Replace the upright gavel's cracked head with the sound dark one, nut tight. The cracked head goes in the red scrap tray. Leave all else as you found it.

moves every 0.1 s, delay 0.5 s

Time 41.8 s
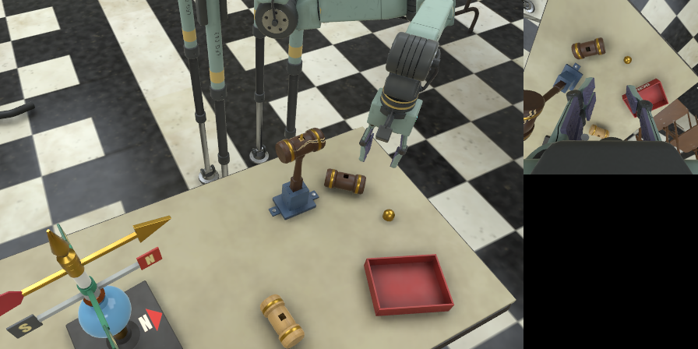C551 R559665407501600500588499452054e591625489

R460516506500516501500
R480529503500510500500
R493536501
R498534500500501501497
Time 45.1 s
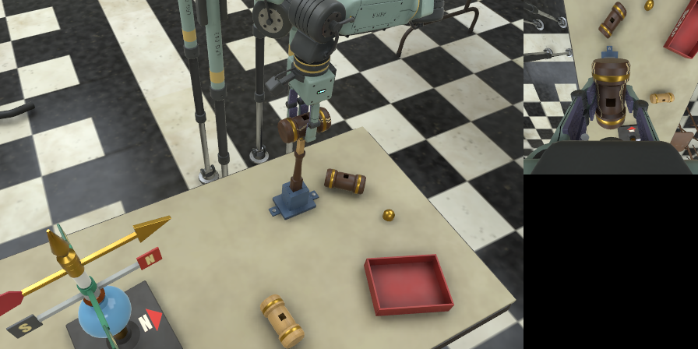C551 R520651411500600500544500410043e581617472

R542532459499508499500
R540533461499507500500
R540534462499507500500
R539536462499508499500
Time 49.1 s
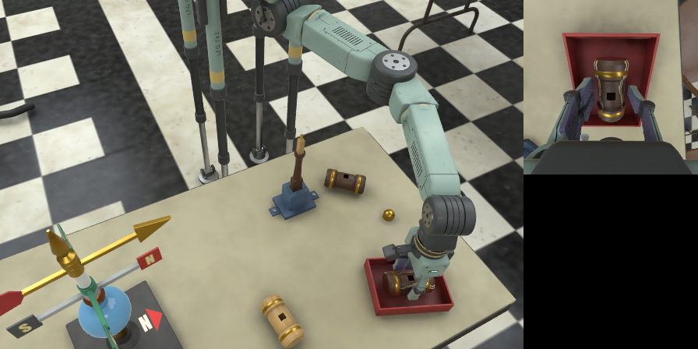C551 R578711357500600500509500400057e569650447

R478492559501508501500
R477494561501508501504e524500547
R477496559501508501500e519504543
R477497560501509501504
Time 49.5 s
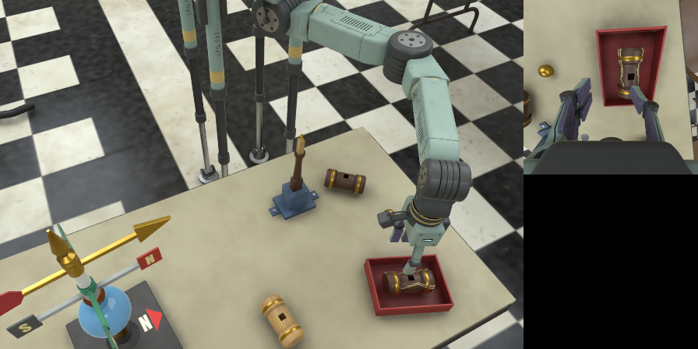C551 R574700369500600499502499400064e578644457

R478499559501508501500
R477501559502508501500
R481505549502507501500
R485509538501505501500
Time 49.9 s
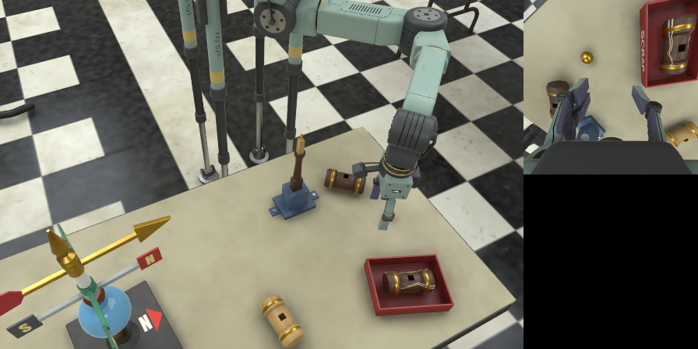C551 R564696395501600499490499401071e590642478

R491512521501503501500
R497514507
R500511501
R500505500
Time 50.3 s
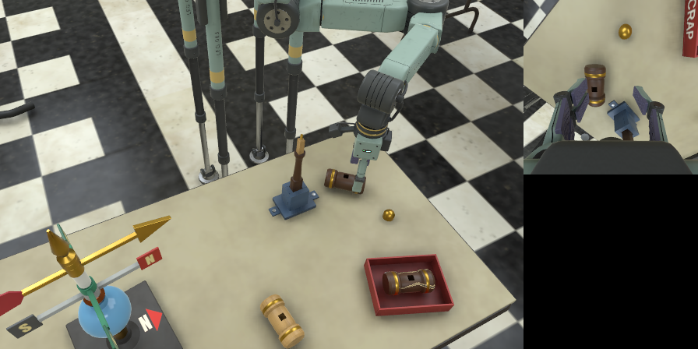C551 R554696419501600499478499402074e596642497

hold
hold
hold
R500508500500500500495
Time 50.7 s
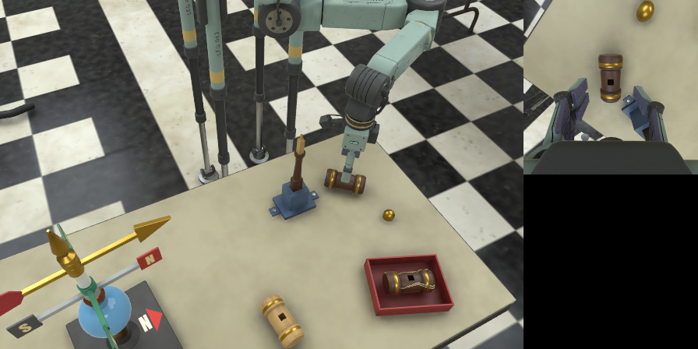C551 R551701427500600500474500403074e597645504

R500517500500500500486
R500525500
R501530500500500500489
R501527500
R500520500
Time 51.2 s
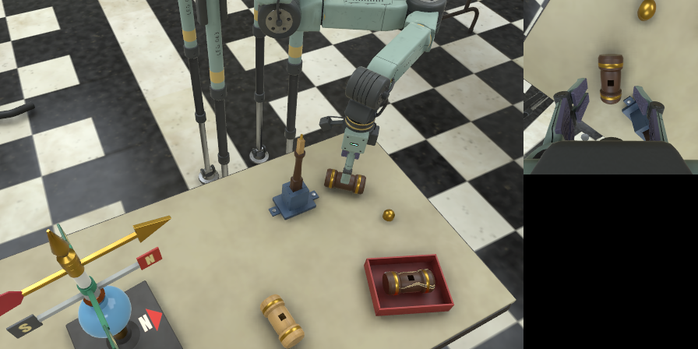C551 R551702427500600500474500403074e597645504

R500511500
hold
hold
R500499500500500500460
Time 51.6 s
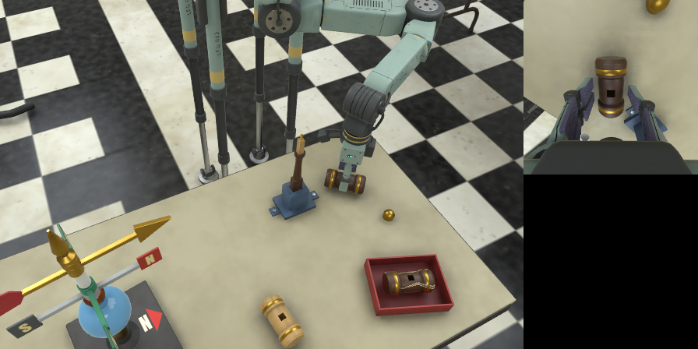C551 R552713427500600500474500403057e598650504

R500500500500500500460
R500500500500500500460
R500500500500500500460
R500500500500500500460
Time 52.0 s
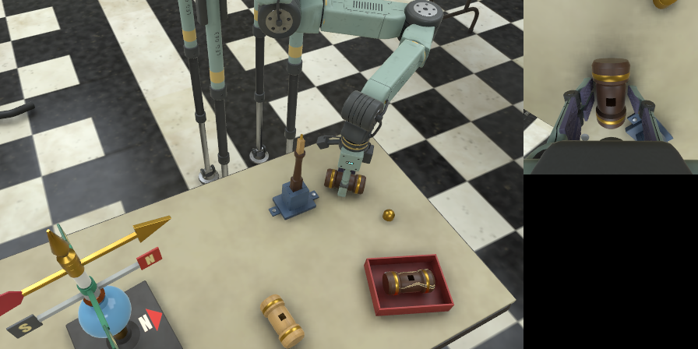C551 R552717427500600500474500403057e598653504

R500500500500500500490
R500500500500500500490
R500500500500500500490
hold
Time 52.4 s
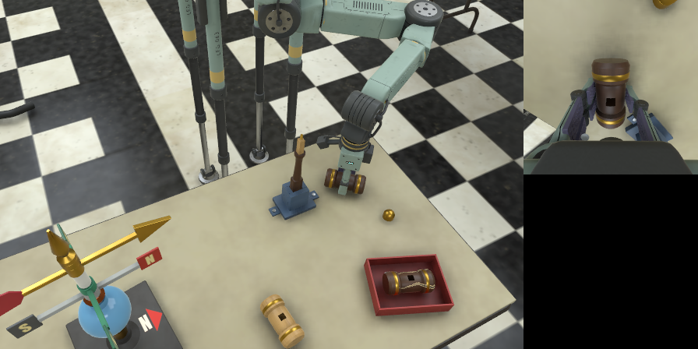C551 R552717427500600500474500403043e598653504

hold
hold
hold
R500492500
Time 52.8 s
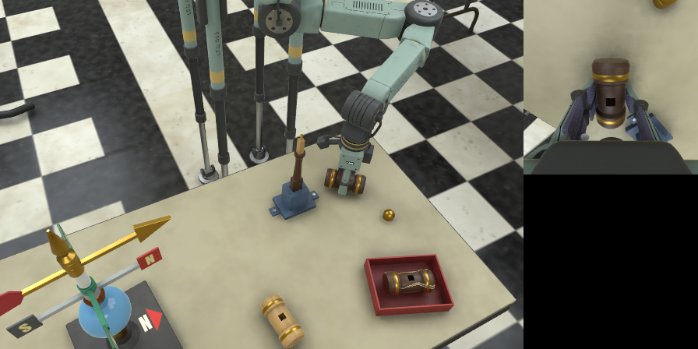C551 R552717427500600500474500403043e598653504

R499481500500498500500
R498465499500493500500e500487499
R496452499500488500500
R493445498500484500500
R491442497500482500500
R489441497500481500500
R487441496500480500500
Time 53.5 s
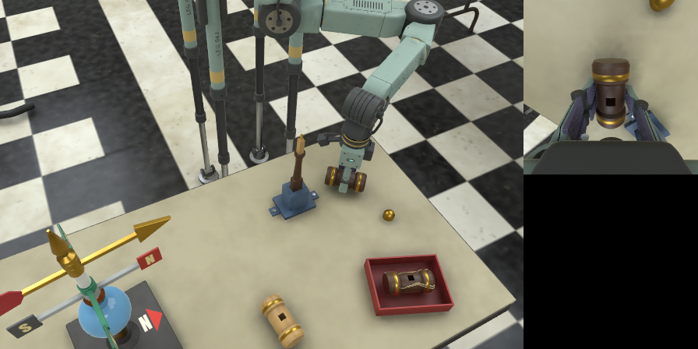C551 R551713427500600500476500403043e598651504

R485443495500481501500
R483444494501482501500
R481446493501481500500
R480452492500483500500
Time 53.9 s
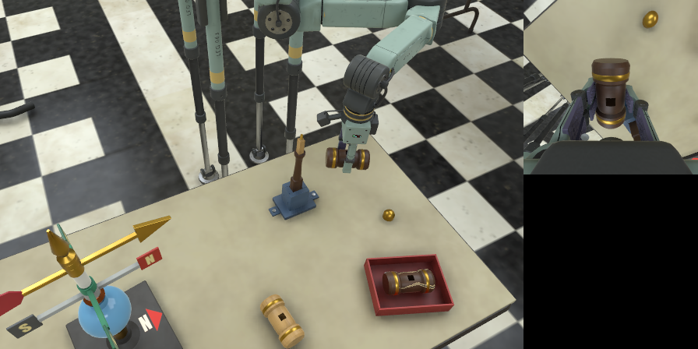C551 R549691426500600500497500400043e597640502

R483467493500488500500
R488482495500493500500
R494492497500496500500
R498496498
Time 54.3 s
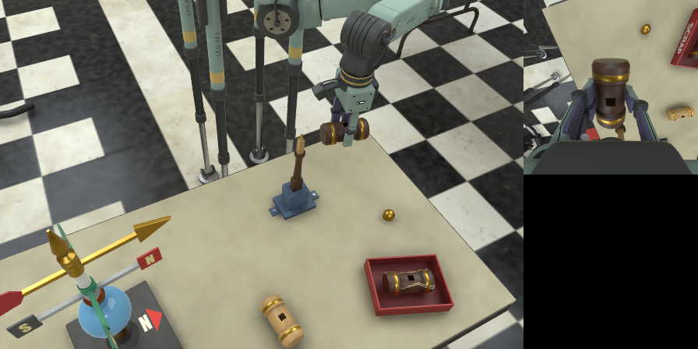C551 R543666424500600500526500403043e593624497

hold
hold
hold
hold
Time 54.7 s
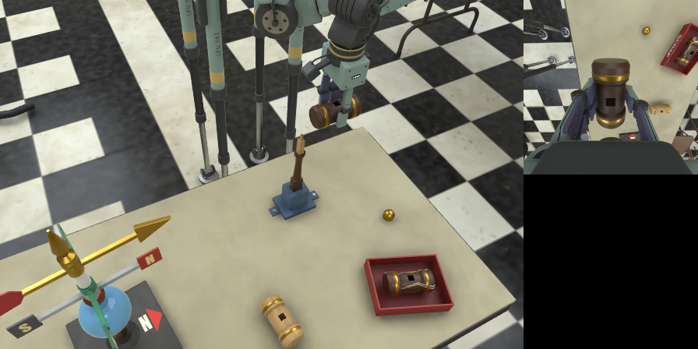C551 R535651421500600500544500410043e587612491

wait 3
R492500496
R484500492
R475500488
R470500486
R471503487
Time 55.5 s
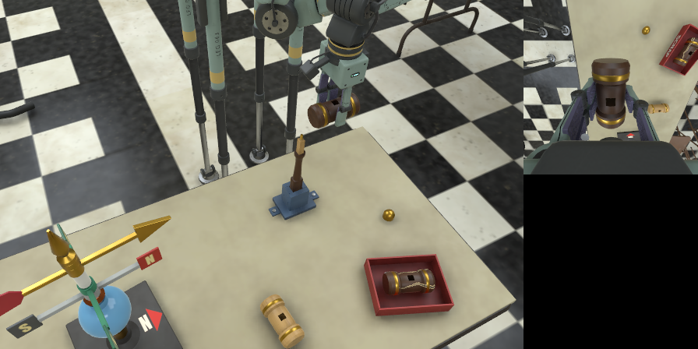C551 R535650421500600500545500411043e586612491

R477508489
R487512493
R496513498
R500513500
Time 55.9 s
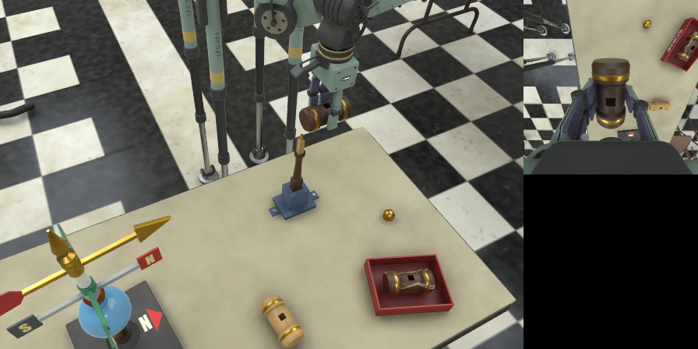C551 R529650417500600501545500411043e584610486

R500512500
R500511500
R500509501
hold
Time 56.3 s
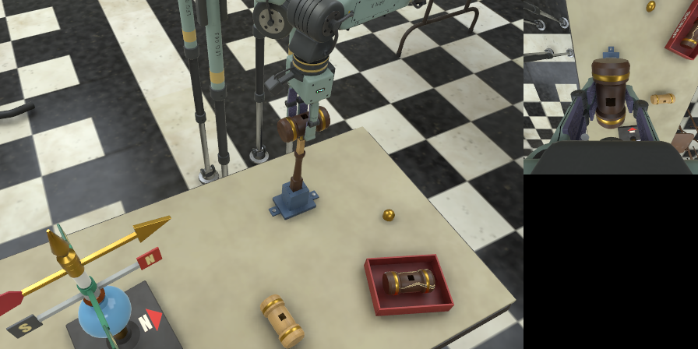C551 R519653413500600501545500411043e579609477

R500501500
hold
hold
R501505500
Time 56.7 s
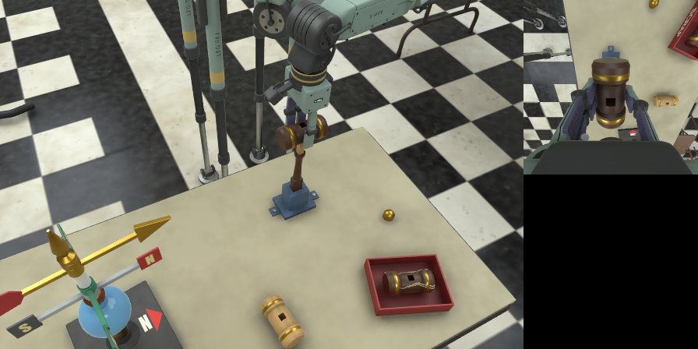C551 R519659413500600500545500411043e580611477

R500511500
R500516500
R500517500
R500515500
R500510500
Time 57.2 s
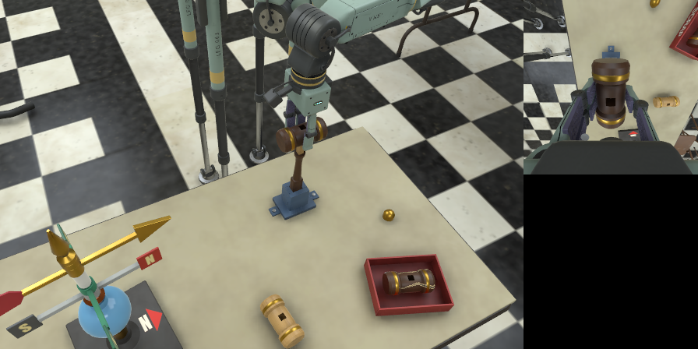C551 R519660413500600500545500411043e581611477

R500505500
hold
hold
R500502500500500500517
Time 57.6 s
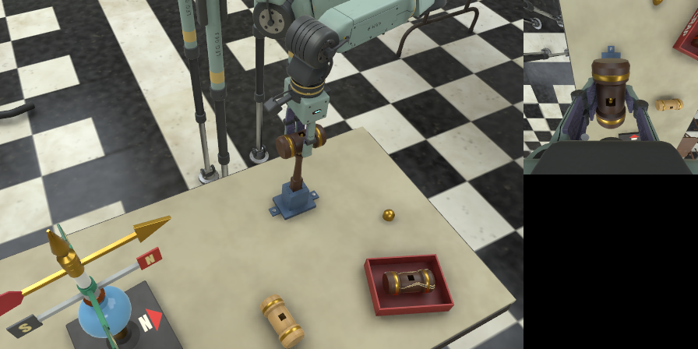C551 R519666413500600500545500411043e582614476

hold
hold
hold
hold
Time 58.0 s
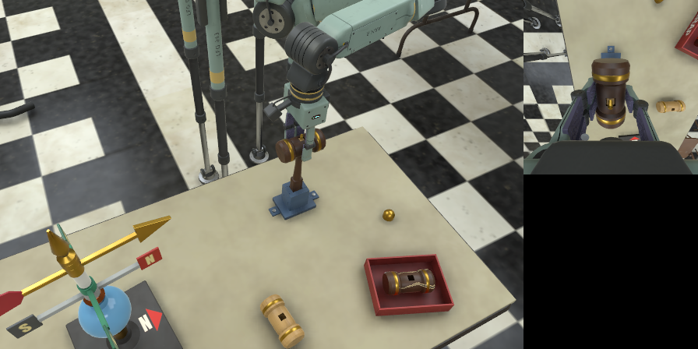C551 R519668413500600500545500411043e582615476

hold
hold
hold
R500492500
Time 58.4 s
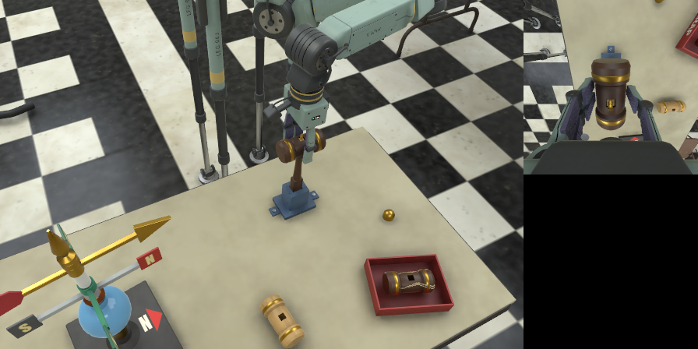C551 R519669413500600500545500411057e582615476

R500482500
R501471500
R503465501500497500500
R515468501500489500500e501490510
R530478501500481500497e509503514
R545490501500474500497e513507522
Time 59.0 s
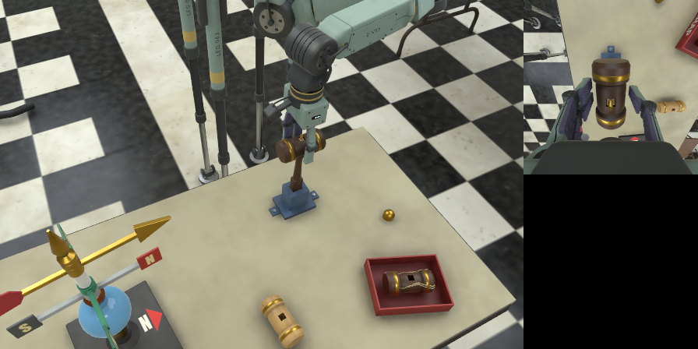C551 R519668413500600500545500411060e582615476

R555500500500469500500e513504529
R559511498500467500500e512504529
R556522495500467500500
R552533493500467500500
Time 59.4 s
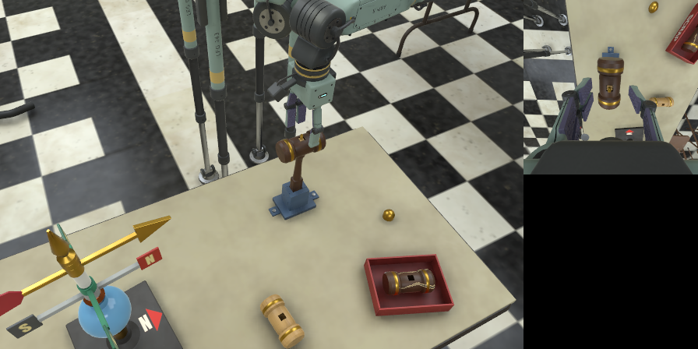C551 R521654413500600500551500414060e581610479

R546540492500467499497
R540545491500467499500
R535549490500467499500
R530552489500467499500
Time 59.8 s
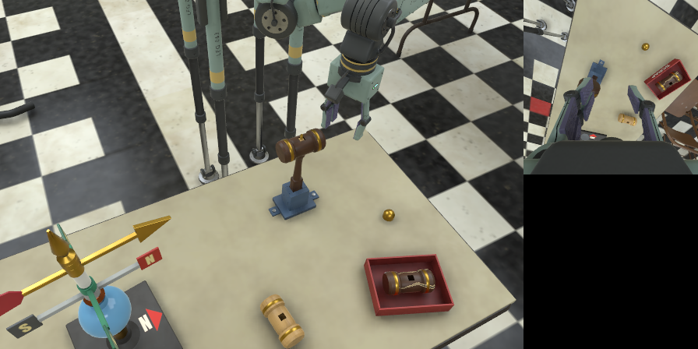C551 R543654413499600500582500443057e587612490

R526555489500467500500
R520555489499468500500
R515552491499471499497
R507538494499482499497
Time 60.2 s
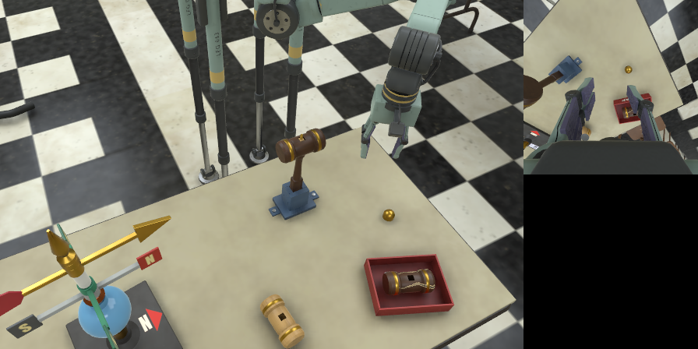C551 R564670410500600500599501490054e590618496

R502525497499492499497
R499513499
R499505499500499500500
hold
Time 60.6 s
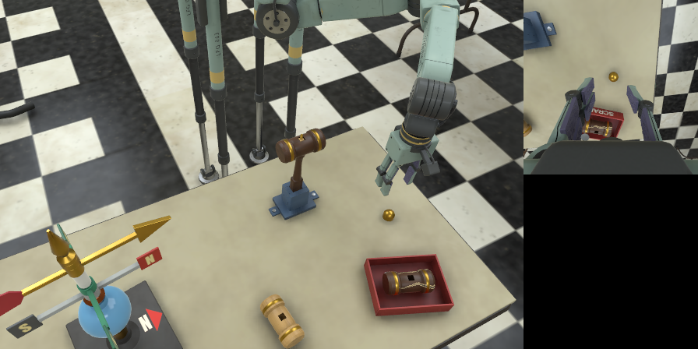C551 R575693406499600501593501538054e593626494

R500500500500500500500
hold
hold
R500506499500500500496
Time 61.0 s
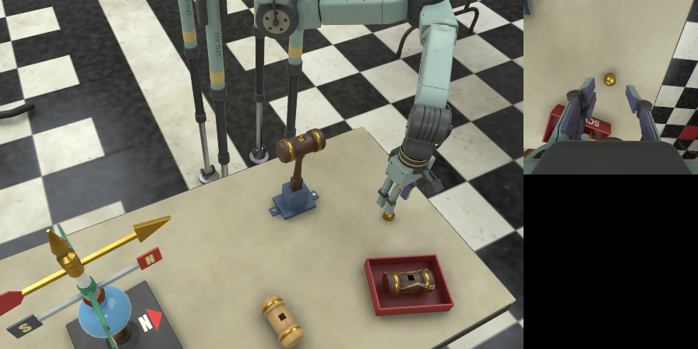C551 R577705404500600500585500553051e593630492

R500513499500500500488
R500521499
R500525498500500500492
R500523499
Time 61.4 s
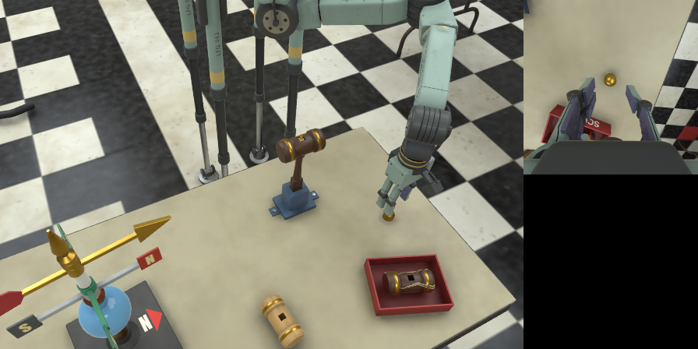C551 R577705404500600500584500554051e593631492

R500516500
R500508500
hold
R500500500
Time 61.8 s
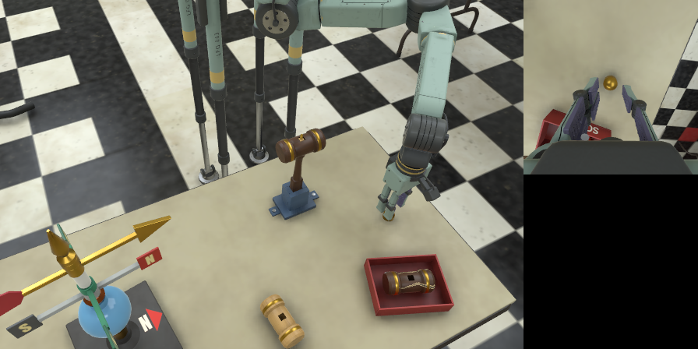C551 R577712404500600500584500554038e594633491

R500500500500500500463
hold
hold
hold
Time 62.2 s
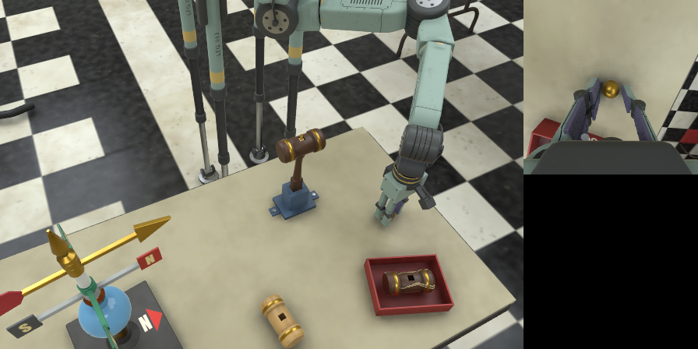C551 R577718403500600500584500554037e594637490

hold
hold
hold
hold
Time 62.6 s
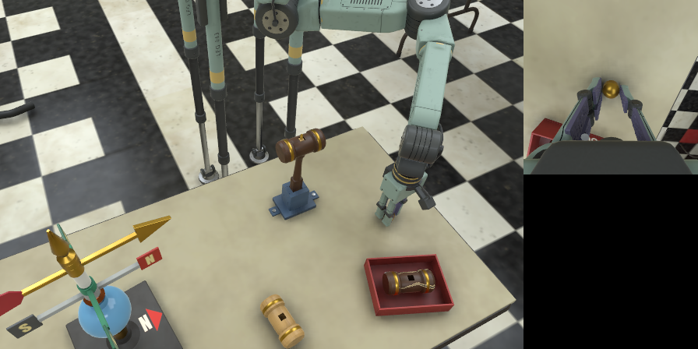C551 R577718403500600500584500554027e594637490

hold
hold
R500490500
R499479501500498500500
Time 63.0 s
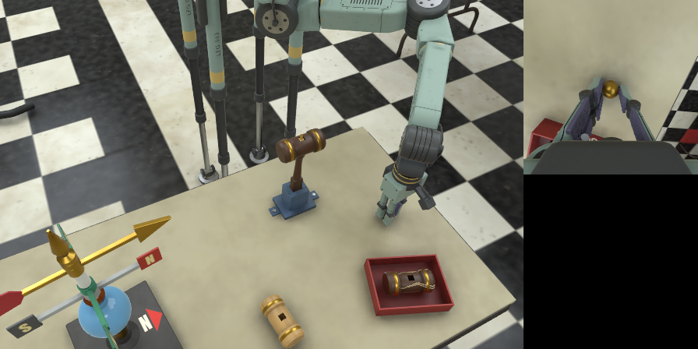C551 R577718403500600500584500554026e594637490

R491463502500490500500
R483451503500482500500
R475444503500477500500
R471444504500476500500e492472501
R469445505501475500500e494483499
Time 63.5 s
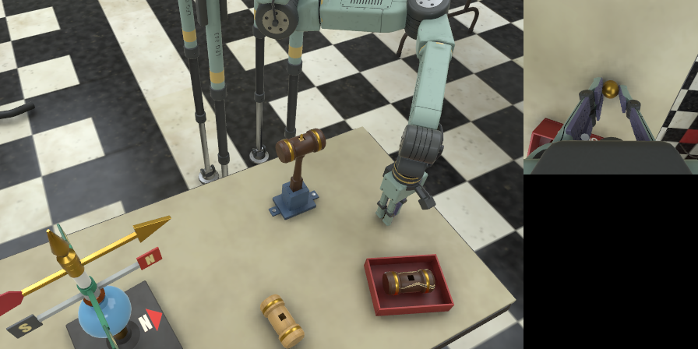C551 R577716403500600500584500554026e594636490

R467446505501475501500e496491496
R464447505500475501500e494488493
R462449506500475500500e490481492
R459451507501475500500e489484488
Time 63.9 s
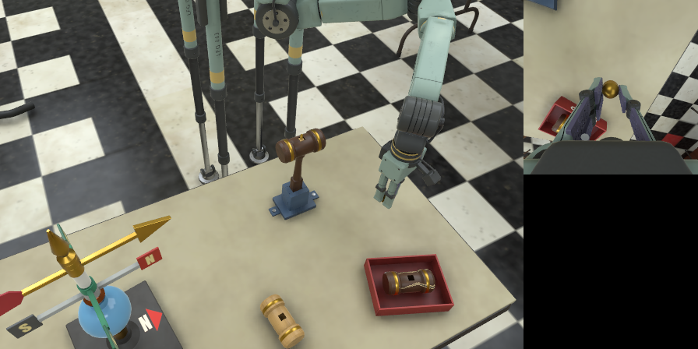C551 R571697405500600499570500572026e592625492

R457455507501475501500e488484486
R454459507501475501500e487486483
R450463508500475501500e484483482
R450478508500477500500e486491479
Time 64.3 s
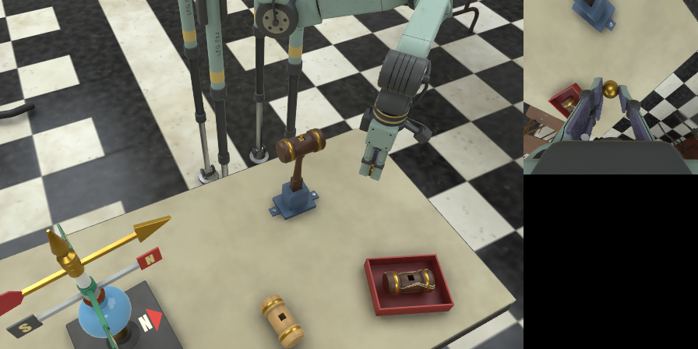C551 R557674407500600499539501592026e589618491

R454491508500480500500e488493481
R470505505501486501500
R487511503501493501500
R497510501500497501500
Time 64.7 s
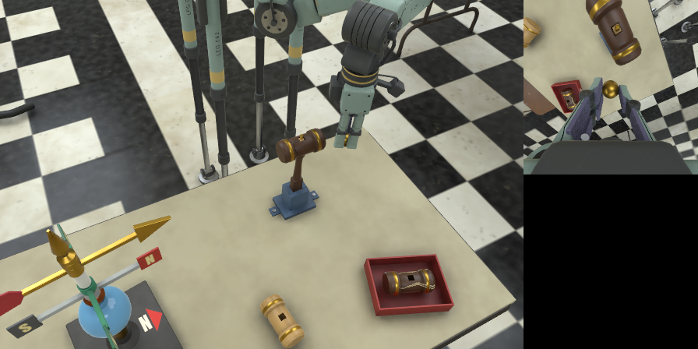C551 R538654410500600500502500600026e584610485

R499505500
hold
R500501500
hold
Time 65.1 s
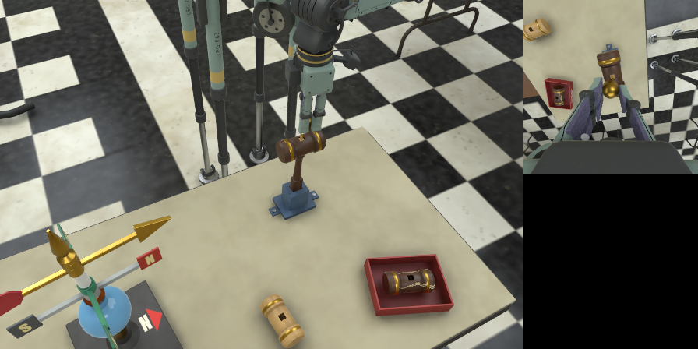C551 R520649412501600500474500597026e579606478

hold
hold
R500504500
R501508500
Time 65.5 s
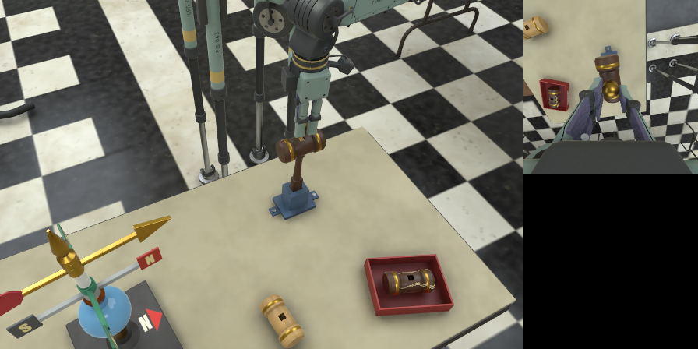C551 R519651413500600500472500596026e579607478

R501509500
R501507500
R500504500
hold
hold
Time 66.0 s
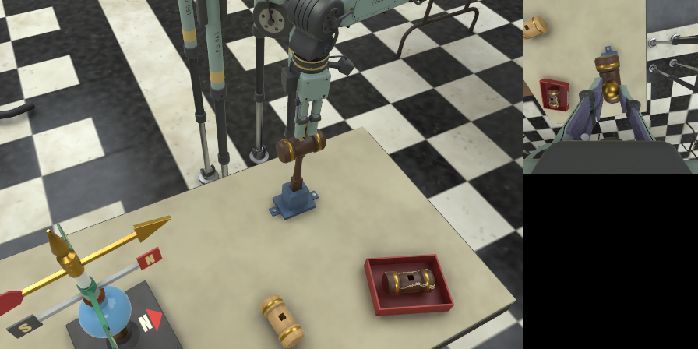C551 R519652413500600500472500596026e579607478

R500503500500507500500
R500506500500517500500
R500505500500533500500
R500502500500547500500e506525488
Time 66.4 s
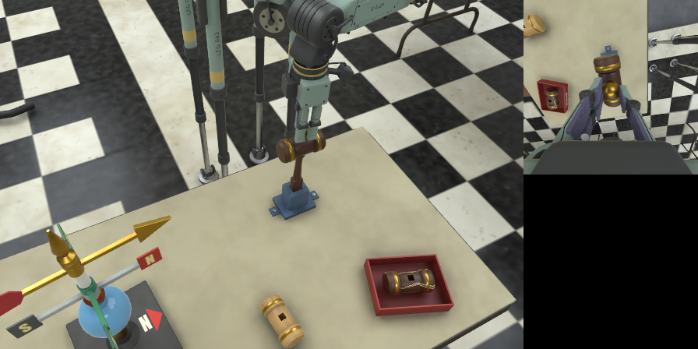C551 R519655413500600500472500596026e580608478

R500502500500554500500
R500502500500555500500
R500502500500556500500e501508496
R500502500500555500500e500503498
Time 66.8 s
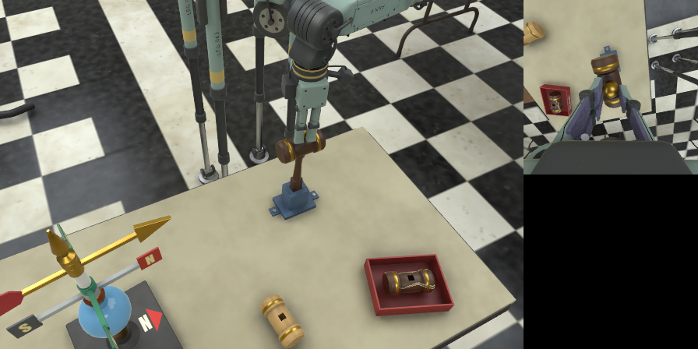C551 R519656413500600500483500599026e581610477

R500502500500555500500e500501500
R500502500500555500500e500499501
R500502500500555500500e500501500
R500502500500556500500e500500500
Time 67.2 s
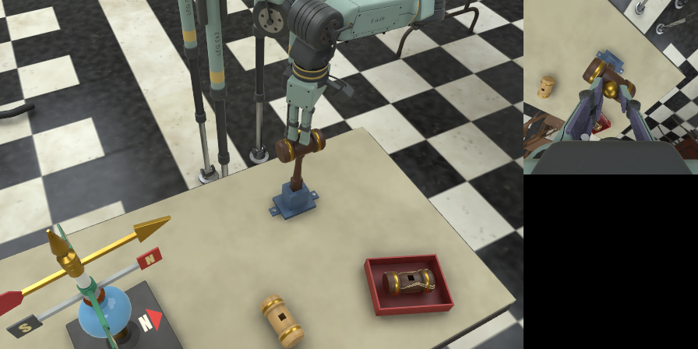C551 R519656413500600500554500584026e583620473

R500502500500555500500e500502499
R500502500500555500500e500498501
R500502500500555500500e500503498
R500502500500555500500e500501500
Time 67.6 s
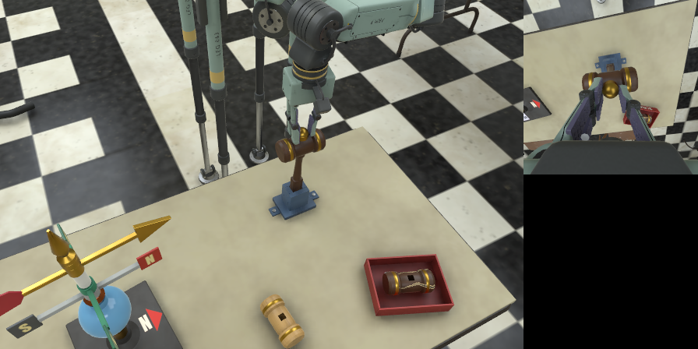C551 R519657413500600500598500520026e582620473

R500502500501556500500e500500500
R500502500501555500500e500498501
R500502500500554500500e501503499
R500502501500555500500e500502499
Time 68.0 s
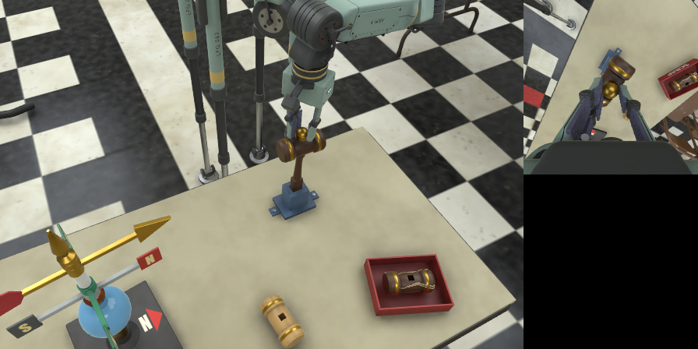C551 R519657413500600500581500442026e582620473

R500502500501555500500e500498501
R500502500501555500500e500500500
R501502500500555500500e500500500
R501502500500556500500e500502499
